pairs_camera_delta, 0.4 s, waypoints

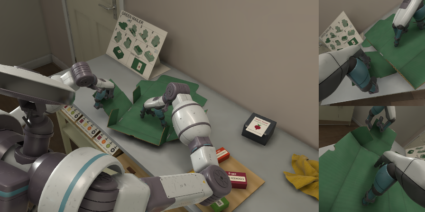R -31 76 1554, -2 77 64, -82 -38 43, 84, tips 19 -13 152, 18 127 153, 9 54 91. L -265 -13 1548, -10 76 64, -58 48 -66, 8, tips 25 -23 137, 30 -52 80, 7 -50 80. Base. Camera 1059, 2 -77 -63

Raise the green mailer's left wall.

R: position x=+2 y=+21 z=+17 rotation rx=-0.8 ry=-0.7 rz=+0.1 grip=-3 thumb thumb_x=+2 thumb_y=+3 thumb_z=+1 index index_x=+3 index_y=-2 index_z=+1 middle middle_x=+0 middle_y=+0 middle_z=+0 | L: position x=-20 y=+19 z=+22 rotation rx=+1.5 ry=+4.1 rz=-0.7 grip=-6 thumb thumb_x=-1 thumb_y=-6 thumb_z=-4 index index_x=+0 index_y=+1 index_z=+0 middle middle_x=+0 middle_y=+0 middle_z=+0 | base forward=+0 left=+0 turn_left=+0.0
